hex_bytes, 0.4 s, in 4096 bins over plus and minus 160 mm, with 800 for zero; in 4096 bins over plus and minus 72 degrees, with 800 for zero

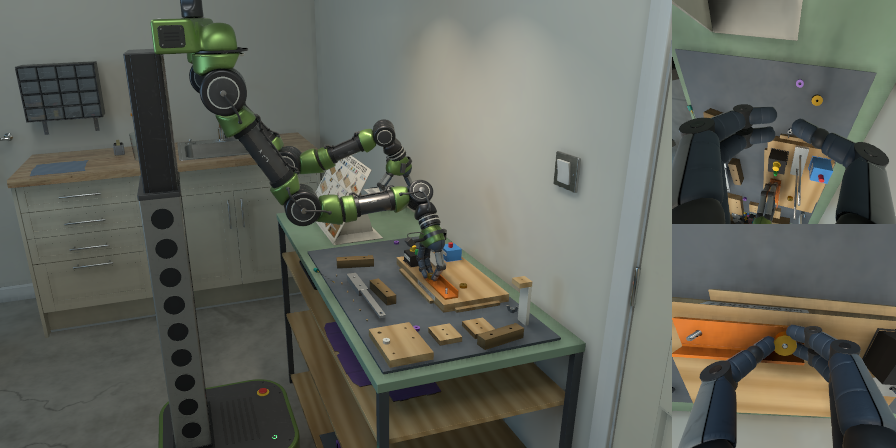R 256 722 1558, 0 100 0, -44 0 90, 13, tips 0 -17 144, 12 11 146, -12 15 147. L 181 599 1913, -15 99 -4, 95 15 27, 15, tips 0 16 130, 12 -15 131, -12 -16 130. Base. Camera 778, -1 34 94, 100 3 0

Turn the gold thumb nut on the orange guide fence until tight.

8008078037FB8008C9FED8008327D78007D57DE8007CD7E0800800800800800800E0A800800800800800800800800800800800800
